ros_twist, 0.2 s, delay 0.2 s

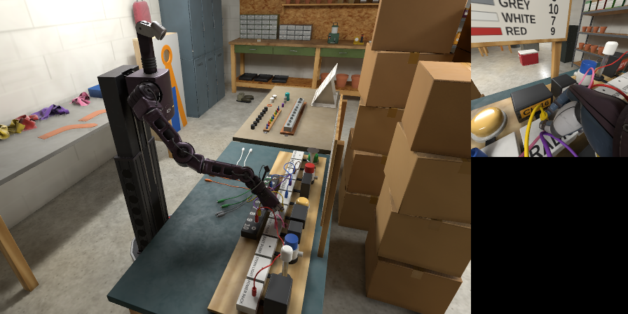R 679 -325 66, 51 34 -79, 50 -86 -5, 2, tips 13 29 104, 14 49 106, 6 38 53, -8 36 47, -18 35 43. Base. Camera 660 -1262 838, -15 85 -50, 99 16 -2

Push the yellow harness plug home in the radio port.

twist: {linear: {x: -0.003, y: -0.004, z: -0.012}, angular: {x: 0.00, y: 0.00, z: 0.00}}
gripper: {position: 0.000}
thumb: {thumb_x: 0.000, thumb_y: 0.005, thumb_z: -0.005}
index: {index_x: 0.000, index_y: -0.005, index_z: -0.005}
middle: {middle_x: 0.000, middle_y: 0.000, middle_z: 0.000}
ring: {ring_x: 0.000, ring_y: 0.000, ring_z: 0.000}
little: {little_x: 0.000, little_y: 0.000, little_z: 0.000}
cmd_vel: {linear: {x: 0.000, y: 0.000}, angular: {z: 0.00}}
